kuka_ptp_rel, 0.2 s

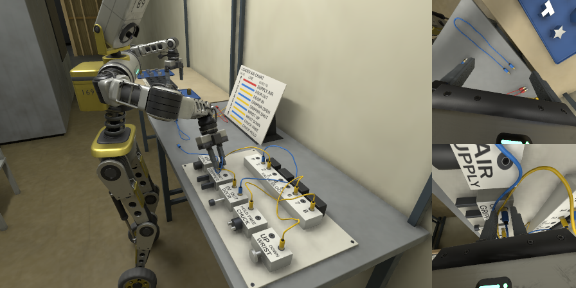R joints 99 54 -122 119 59 -87 134, 412 -314 948, 23 -45 -86, 89 46 0, 26. L joints 107 106 -93 125 93 -103 -21, 260 440 1067, 0 0 -100, 64 77 0, 110. Torso joints 475. Base. Camera 281 -1121 1491, 12 86 -49, 99 -14 0

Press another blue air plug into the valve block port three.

R: PTP_REL {A1 0.68, A2 -0.12, A3 0.62, A4 0.84, A5 0.89, A6 -1.08, A7 0.23}
L: PTP_REL {A1 0.00, A2 0.12, A3 -0.01, A4 0.04, A5 -0.03, A6 0.04, A7 -0.08}
